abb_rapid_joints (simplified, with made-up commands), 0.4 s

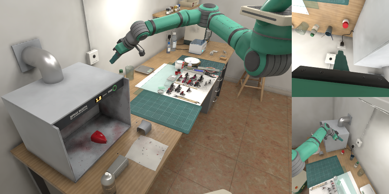R joints 2 100 -94 109 -123 65 -107, 558 535 330, 49 48 -72, -70 71 0, 0. Camera -476 597 770, 80 -20 -56, -24 -97 1
MoveAbsJ [2.3,100.4,-94.0,109.1,-123.4,65.3,-106.7], v10, fine, tool0;
g_MoveTo 0.0;

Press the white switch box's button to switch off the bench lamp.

MoveAbsJ [-1.8,96.9,-96.7,91.5,-122.1,56.5,-118.0], v300, fine, tool0;
